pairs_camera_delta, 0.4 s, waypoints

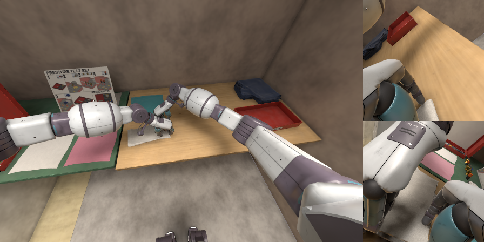R -130 10 861, -2 71 71, -97 17 -19, 21, tips 21 29 153, 23 87 154, 8 54 93. L -102 84 804, -1 57 82, -98 17 -13, 22, tips 21 -28 153, 22 -88 154, 9 -55 93. Base. Camera 700, 0 -64 -77

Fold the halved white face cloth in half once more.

R: position x=+0 y=+5 z=+5 rotation rx=-0.5 ry=+0.0 rz=+0.0 grip=-1 thumb thumb_x=+0 thumb_y=+0 thumb_z=+0 index index_x=+0 index_y=+0 index_z=+0 middle middle_x=+0 middle_y=+0 middle_z=+0 | L: position x=-1 y=+5 z=+6 grip=+1 thumb thumb_x=+0 thumb_y=-1 thumb_z=+0 index index_x=+0 index_y=+0 index_z=+0 middle middle_x=+0 middle_y=+1 middle_z=-1 | base forward=+0 left=+0 turn_left=+0.0
